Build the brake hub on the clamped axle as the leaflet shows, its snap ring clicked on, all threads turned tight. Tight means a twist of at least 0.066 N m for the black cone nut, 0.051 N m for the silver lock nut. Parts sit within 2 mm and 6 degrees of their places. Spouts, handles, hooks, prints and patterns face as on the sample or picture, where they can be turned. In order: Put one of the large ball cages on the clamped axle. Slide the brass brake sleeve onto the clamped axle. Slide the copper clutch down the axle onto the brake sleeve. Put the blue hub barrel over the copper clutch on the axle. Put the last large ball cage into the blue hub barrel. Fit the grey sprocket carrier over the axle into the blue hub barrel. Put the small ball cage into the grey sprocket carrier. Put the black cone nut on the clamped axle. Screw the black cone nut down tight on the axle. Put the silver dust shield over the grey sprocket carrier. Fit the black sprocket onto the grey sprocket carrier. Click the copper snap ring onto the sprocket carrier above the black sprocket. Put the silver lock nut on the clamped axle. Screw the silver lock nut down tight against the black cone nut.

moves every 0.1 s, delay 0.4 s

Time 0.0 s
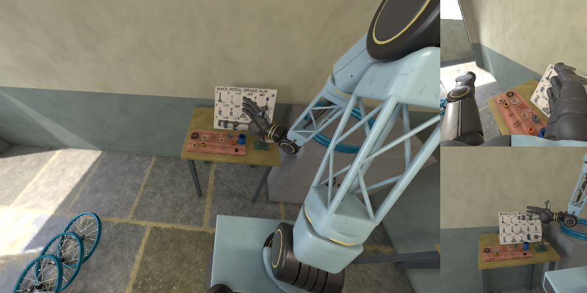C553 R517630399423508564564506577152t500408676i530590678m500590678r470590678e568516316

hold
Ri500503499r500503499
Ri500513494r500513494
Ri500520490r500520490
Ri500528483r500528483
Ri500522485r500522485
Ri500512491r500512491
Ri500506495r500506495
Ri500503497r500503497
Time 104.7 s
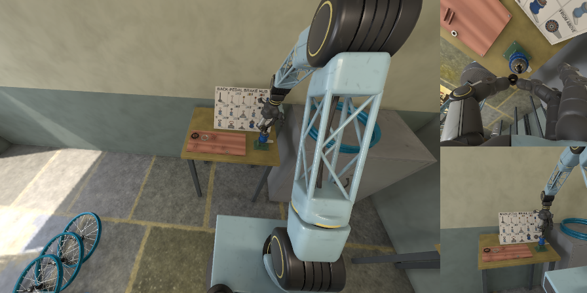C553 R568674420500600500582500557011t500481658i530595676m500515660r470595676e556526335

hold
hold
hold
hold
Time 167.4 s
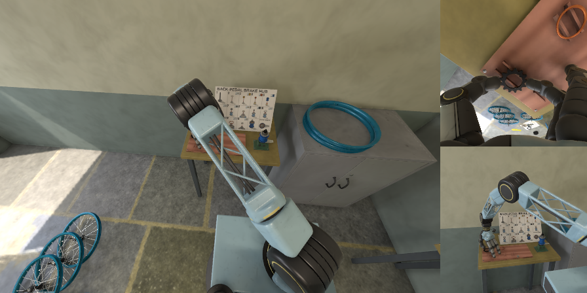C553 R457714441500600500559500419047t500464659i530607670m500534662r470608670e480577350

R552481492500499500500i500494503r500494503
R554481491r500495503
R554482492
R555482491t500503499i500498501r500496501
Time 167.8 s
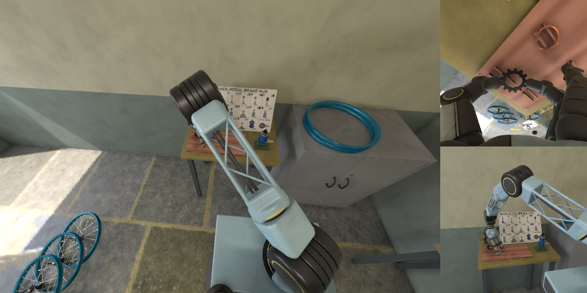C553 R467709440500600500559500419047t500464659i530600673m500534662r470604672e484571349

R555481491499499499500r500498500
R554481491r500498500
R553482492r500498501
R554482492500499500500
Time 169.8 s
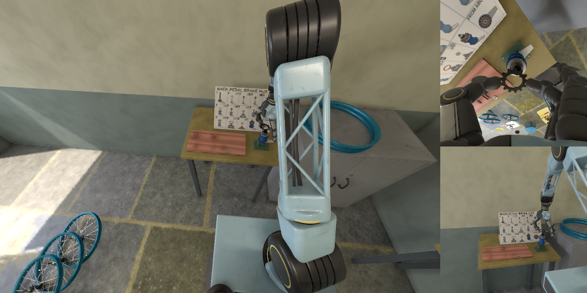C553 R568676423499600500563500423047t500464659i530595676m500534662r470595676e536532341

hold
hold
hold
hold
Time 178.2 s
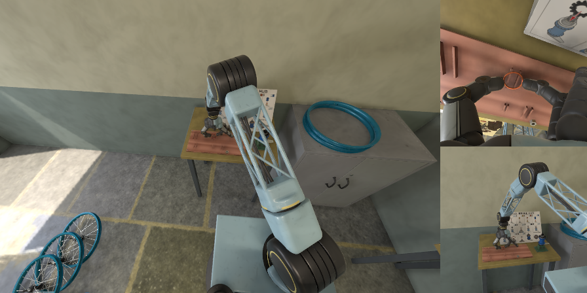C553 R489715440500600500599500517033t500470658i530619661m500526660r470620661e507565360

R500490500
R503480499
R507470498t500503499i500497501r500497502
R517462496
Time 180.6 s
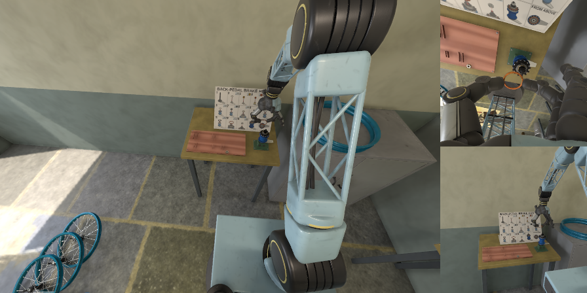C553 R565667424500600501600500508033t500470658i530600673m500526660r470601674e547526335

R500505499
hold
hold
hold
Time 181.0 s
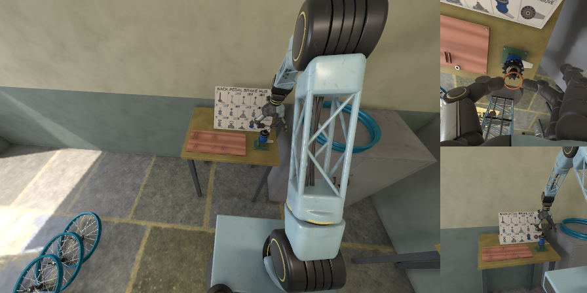C553 R569677423499600500600501507033t500470658i530600673m500526660r470601674e550530339

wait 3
R500504501
R500509501
R500516501
R500519500
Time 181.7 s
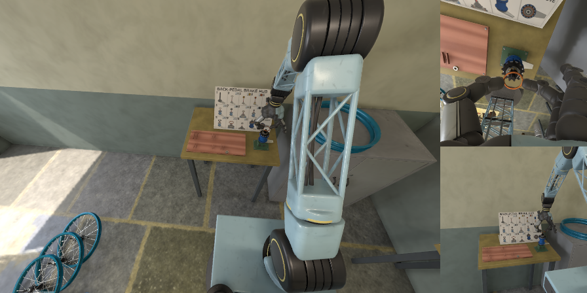C553 R569678423500600500600500507033t500470658i530600673m500526660r470601674e550530340

R500517499
R500512500
R500508500
R500506500
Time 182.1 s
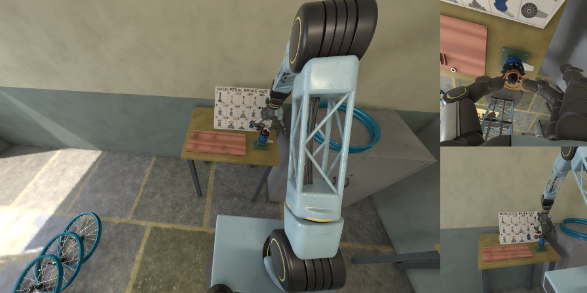C553 R569684423500600500600500508033t500470658i530600673m500526660r470601674e550533343

R500504500
hold
hold
R500503500t500507497i500503499m500488494r500502498
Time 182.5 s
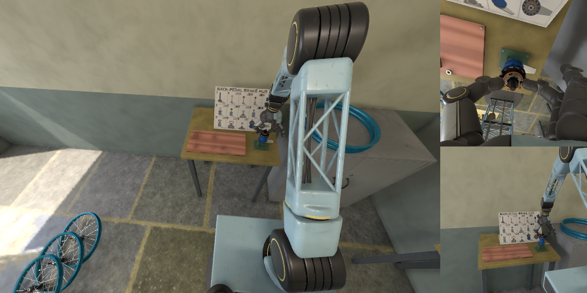C553 R569688423500600500600500508033t500470658i530600673m500526660r470601674e550534345

R500505500t500513494i500504499m500479489r500503498
R500507500t500518492i500500501m500472484r500499500
R500510500i500495502r500496502
R500512500i500496502r500494503
R500513500i500496502m500472485r500495503
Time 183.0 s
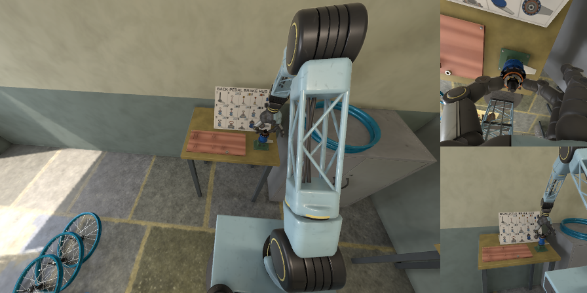C553 R569688423500600500600500507033t500470658i530602673m500526660r470601673e550535346

R500513500t500518492i500496502m500472486r500496502
hold
hold
R500514499
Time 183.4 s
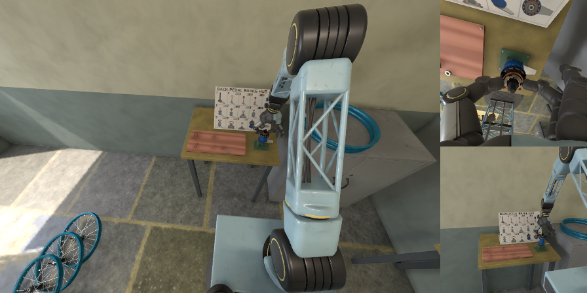C553 R570689424499600501600501507033t500470658i530599674m500526659r470598674e550535347

R500515499
R500516499
R500516500
R500517500
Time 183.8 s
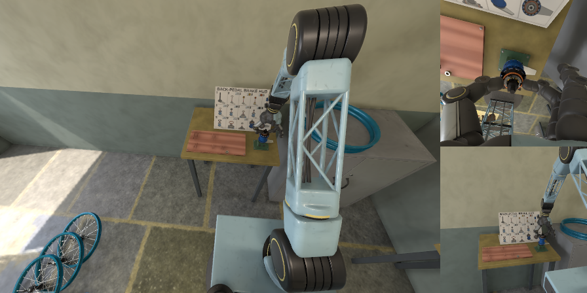C553 R570689424499600501600501507033t500470657i530595676m500526658r470595676e550535347

hold
hold
hold
hold
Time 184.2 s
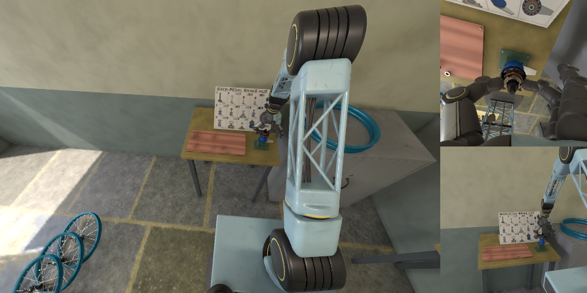C553 R570689424499600501600501507033t500470657i530595676m500526658r470595676e551536347

R499513499
R499509499
R499505499
R499500499
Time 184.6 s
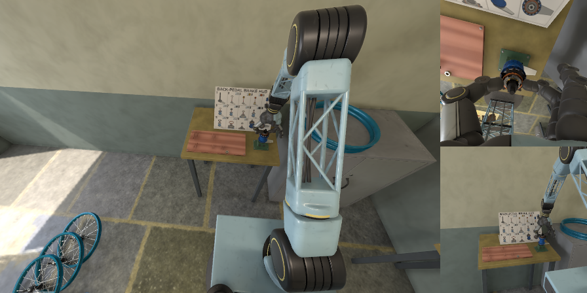C553 R570689424499600501600501507033t500470656i530595676m500526657r470595676e551536347

R500497499m500474488
R500495500t500515494i500501499m500477490r500501500
Rt500512494i500503499m500480490r500503499
Rt500510495i500506497m500484492r500505497
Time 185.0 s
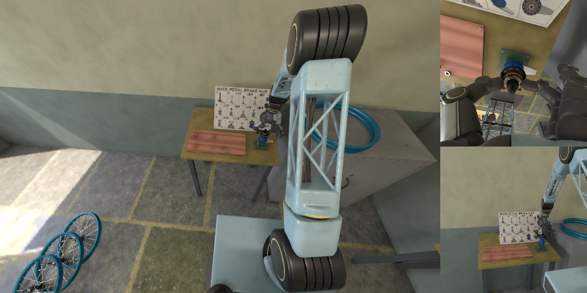C553 R570689423499600500600501507032t500470657i530595676m500526658r470595676e550535346

Rt500507496i500508496m500487494r500507496
R500497500t500505497i500509495m500491496r500509495
Rt500503498i500510494m500495497r500510494
R500500500i500510494r500510494
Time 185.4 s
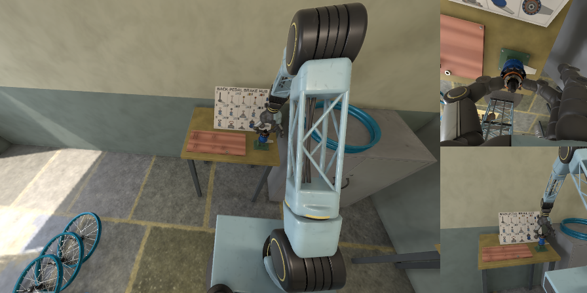C553 R569688423500600500600500507031t500471659i530597675m500526660r470597675e550535345

Ri500508495r500509495
Ri500506496r500507496
hold
Ri500503498r500502498
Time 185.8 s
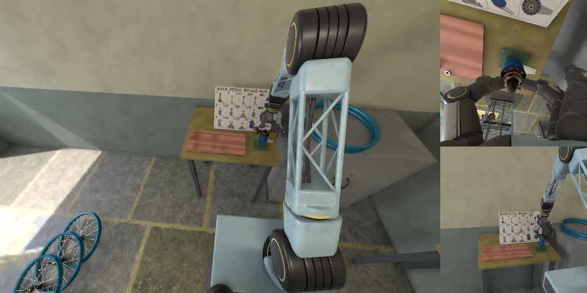C553 R570688423500600500600500507032t500470659i530608669m500525660r470607669e550535345

hold
hold
hold
Rt500502499m500496499
Rt500501500m500499500
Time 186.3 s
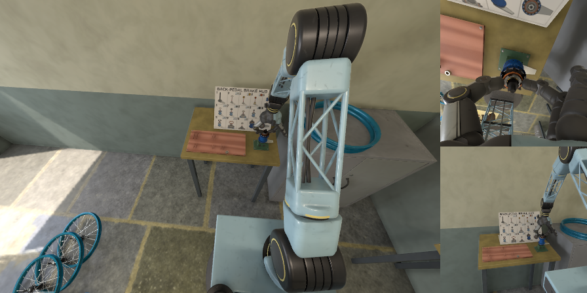C553 R569688423500600500600500507032t500470659i530615665m500526660r470616665e550535346

Rt500499500m500501500r500499500
hold
Rt500498500m500502500
Rm500502500r500501500
Rt500498500
Rt500497500
hold
Rt500497500
Rt500497500
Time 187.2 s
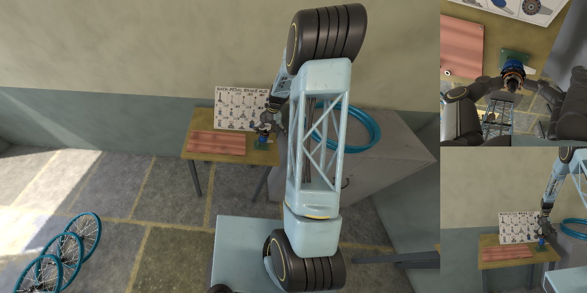C553 R570688423500600500600500507034t500470659i530617664m500527660r470616663e550535346

Rt500497500
hold
Rm500501500
Rt500497500
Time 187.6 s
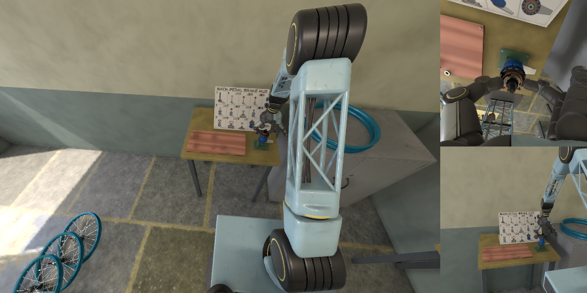C553 R570689423500600500600500507036t500469658i530617664m500528660r470617664e550535346

hold
Rt500497501
hold
Rt500497501
R500498500t500499500i500501499r500501499
R500492500t500502499i500504496r500504496
R500483500t500503499i500506495r500506495
R499474499i500506495r500506495
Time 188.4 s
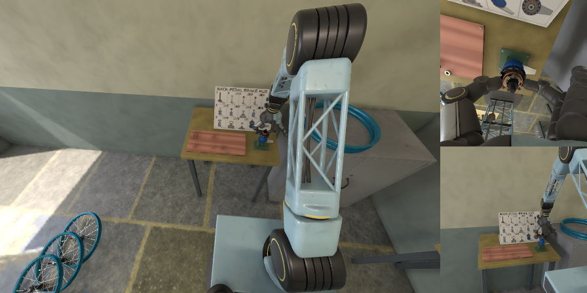C553 R569688423500600500600500508038t500467659i530617664m500528660r470617664e550535346

R498471498500499500500t500503500i500505496m500499501r500505496
R488475496500497500500t500505500m500495501
R475484492500493500500t500508500m500495500
R458495489500489500500t500504500m500495500
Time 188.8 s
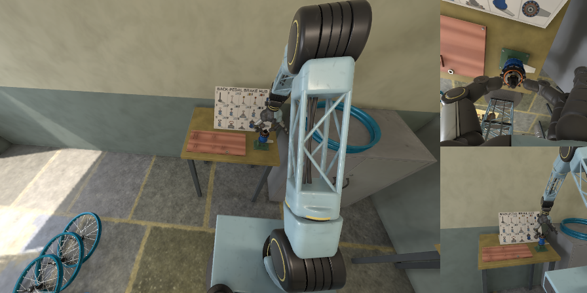C553 R569684423500600500600500507037t500468658i530621660m500528660r470621660e550533344

R449503486500487500500t500503500m500494500
R443509484499486500500t500502500m500495500
R443511483499486499500t500503500
R444513484500485500500t500504499
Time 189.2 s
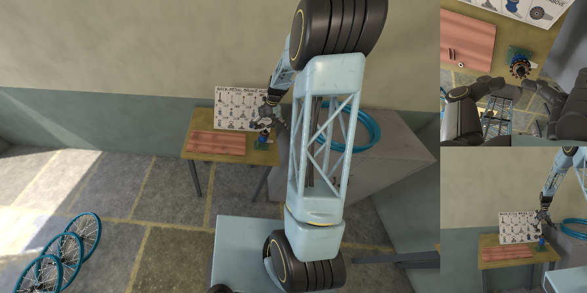C553 R563675421500600501599500514028t500473658i530625657m500524660r470624657e548528337

R443514484500485500500t500500499m500498499
R446518484500486500500t500503498i500497502m500493497r500496503
R448523485500487500500t500502500i500499500m500500499r500501500
R456533487500489501500t500502499i500499501m500498499r500500501
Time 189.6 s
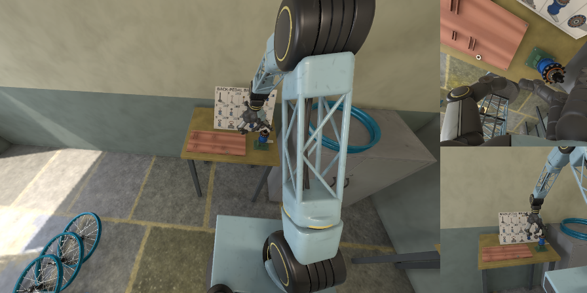C553 R541679415500600500595500532020t500476659i530625657m500519660r470624657e540526334

R466540490500491501500t500501501i500502498m500504502r500503498
R479544494
R491540498500498500500i500501499
R499530499m500501500
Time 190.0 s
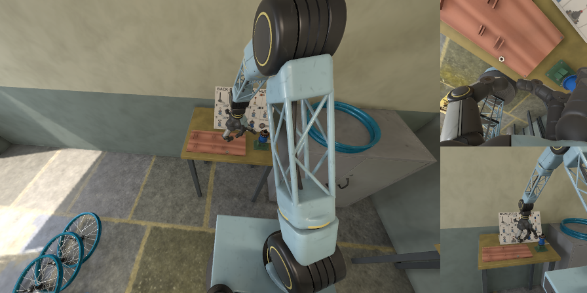C553 R519687409501600500586499550015t500478657i530623658m500516659r470623658e531528334

R501519500
R500508500
hold
R500500500
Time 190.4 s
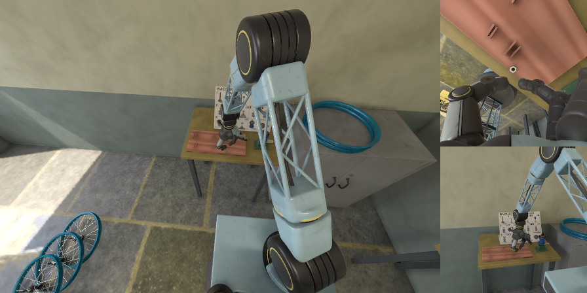C553 R512703407501600500583500556017t500479658i530624657m500519660r470625657e524536343

hold
hold
hold
hold
hold
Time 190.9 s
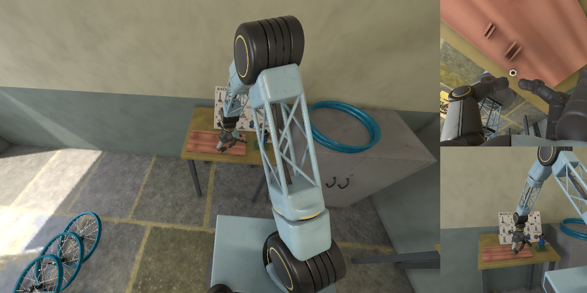C553 R512707407500600500583500556017t500479658i530625657m500519660r470625657e523539346

R500506500
R501512500
R501519499
R501520500
R500518499
R500512500
hold
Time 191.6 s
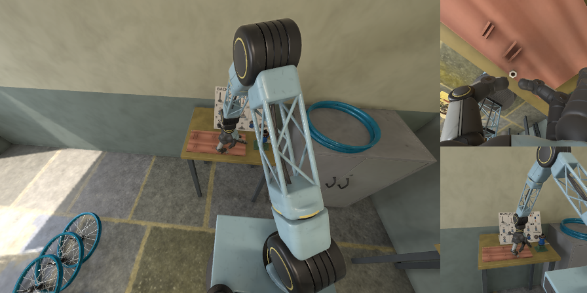C553 R512710406500600500583500556017t500479658i530625657m500519660r470625657e523541347

hold
hold
R500500500t500504499m500497500
Rt500506499m500495500
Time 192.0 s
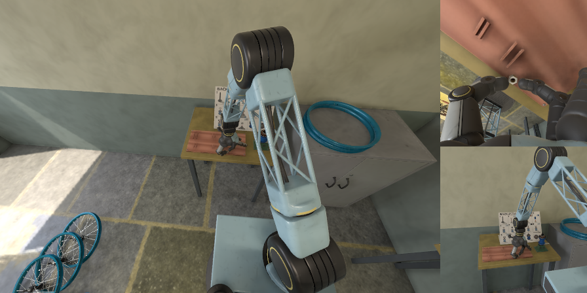C553 R512716406500600500583500556017t500479658i530625657m500519660r470625657e522545351

Rt500505500
Rt500504500m500495500
Rt500499499m500499499
Rt500501498i500497503m500496497r500498501
Rt500503497i500493506m500493496r500494505
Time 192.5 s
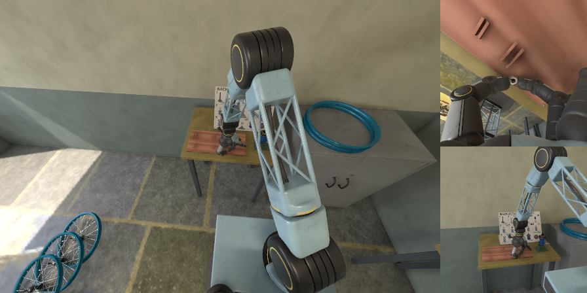C553 R512716406500600500583500556010t500482658i530625657m500516660r470625657e522546351

Ri500493506r500493506
Rt500505498i500492506m500493497r500492506
Ri500492506r500492506
Rt500505497i500492506r500492506
Ri500492505m500492496r500492505
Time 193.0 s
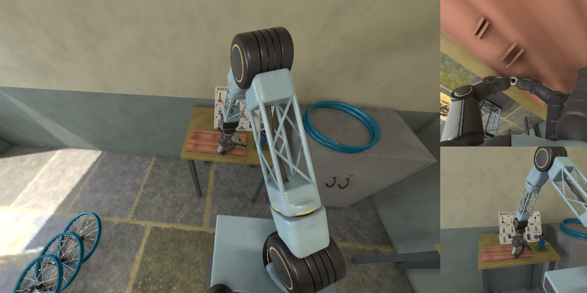C553 R512716406500600500583500556010t500482658i530622659m500515660r470622659e522546351

Ri500492505r500492505
R500499500i500492505r500492505
R500494499i500492505r500492505
R500486499i500492505r500492505
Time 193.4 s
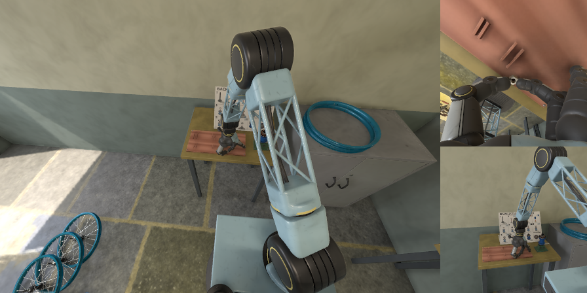C553 R512716406500600500583500556009t500482658i530613666m500515660r470614666e522546351

R500473499i500492504r500492504
R500460500
R500448500i500495502r500495502
R501442500i500496502r500495502
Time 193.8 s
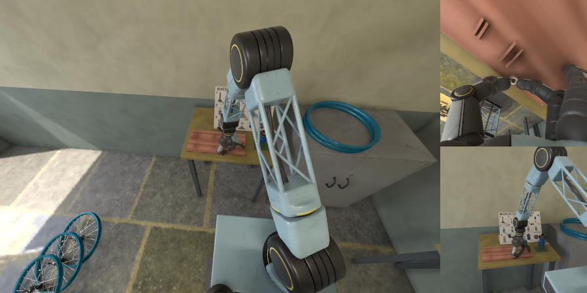C553 R512715406501600500583499556009t500482658i530606671m500515660r470606670e522545350

R506440501e516469467
R513442503
R526450507
R539461510500499500500
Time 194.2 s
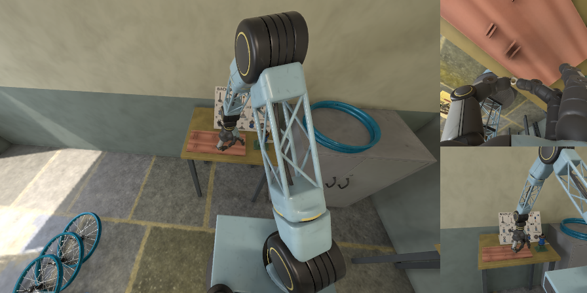C553 R512701406500600501583500556009t500482658i530598675m500515660r470598675e524536342

R551478512
R558490513499499500500
R559500514499499500500
R559503515
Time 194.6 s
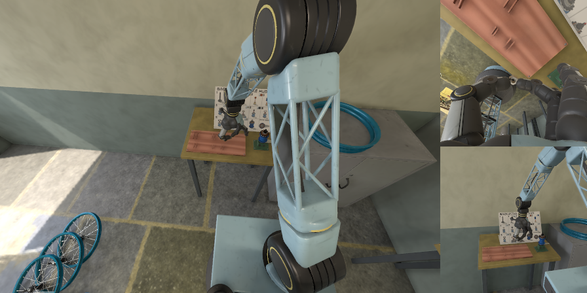C553 R517678408500600501583500556009t500482658i530595676m500515660r470595676e531524329

R559505514500499499500
R558504513
R552505512500499500500
R544504510501499500500
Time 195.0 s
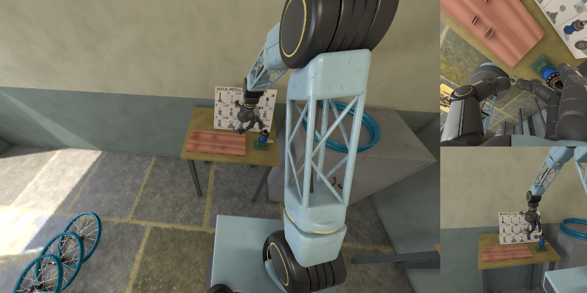C553 R538672413500600500582500557009t500482658i530595676m500515660r470595676e541522329

R530504507
R518503504
hold
R503501500
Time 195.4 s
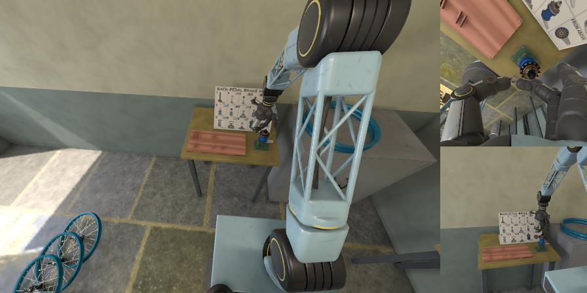C553 R561674418500600500581500558009t500482658i530595676m500515660r470595676e551525334

hold
hold
hold
hold
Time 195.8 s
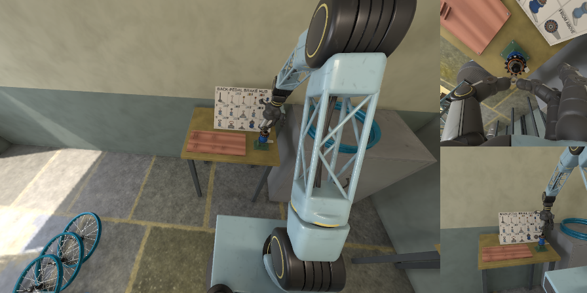C553 R570676420500600501581500559009t500482658i530595676m500515660r470595676e555527336

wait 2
R499502504
R499505507
R499508508
R500508506
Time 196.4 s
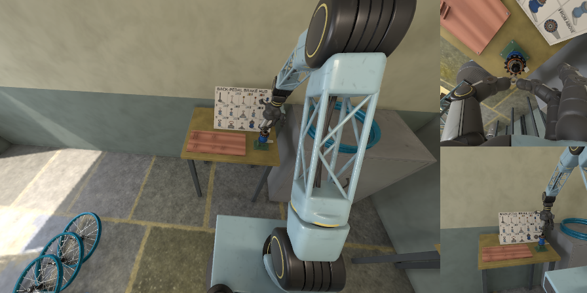C553 R570676420500600501581500559009t500482658i530595676m500515660r470595676e555527336

R500508503
R500508501
R500508500
R500506500
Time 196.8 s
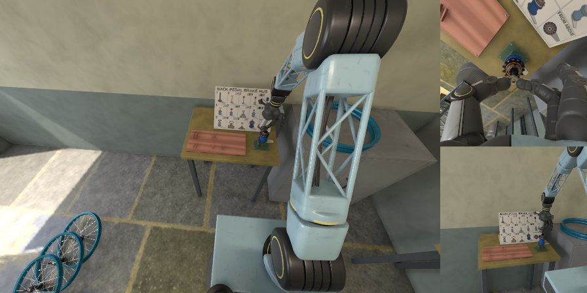C553 R570678422500600501581500559009t500482658i530595676m500515660r470595676e555528338

R500504500
hold
hold
R500500500499512500500
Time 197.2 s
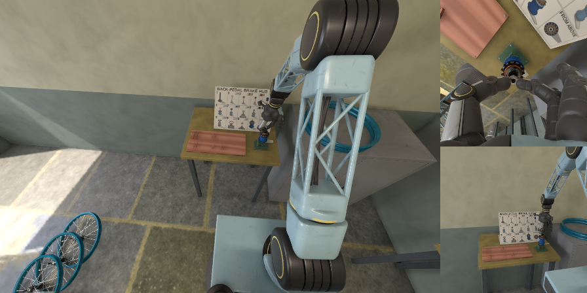C553 R570681423500600501581500559009t500482658i530595676m500515660r470595676e555530340

R500500500499525500500m500493497
R500500500500538500500
R500500500500546500500
R500500501500552500500
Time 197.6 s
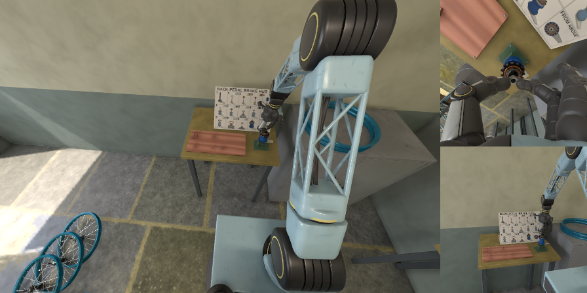C553 R569682423500600501581500558009t500482658i530595676m500515660r470595676e555531341

R500500501500553500500
R500501501500553500500
R501501501500552500500
R501501501499552500500
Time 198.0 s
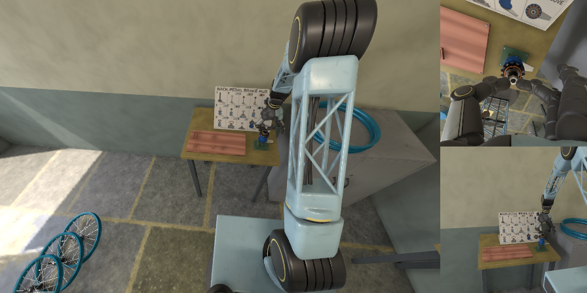C553 R569681423500600500600500507009t500482658i530595676m500515660r470595676e549531342

R501501501499552500500
R501501501500552500500
R502501501500552500500
R502501501500548500500
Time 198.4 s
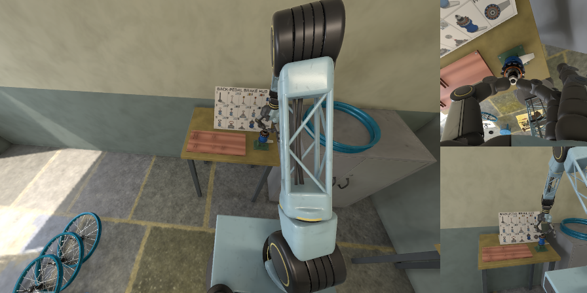C553 R569681423500600500578500438009t500482658i530595676m500515660r470595676e539533343

R502501501499541500500t500504498m500494498
R501501500499529500500t500501499m500498499
R501501500500519500500t500499500m500499500
R501501500500509500500m500501500
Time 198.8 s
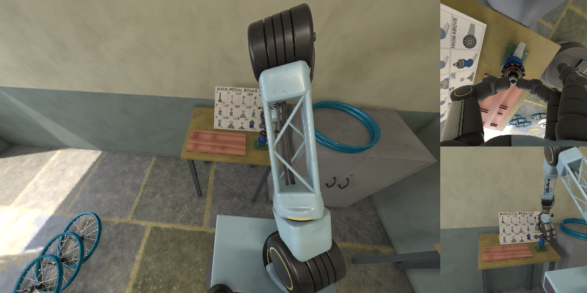C553 R570681423500600500517500401010t500482658i530595676m500515660r470595676e530537345

Rt500498500
Rt500498500m500502500
Rt500496500m500504500
Rt500496500i500510495m500506500r500510495
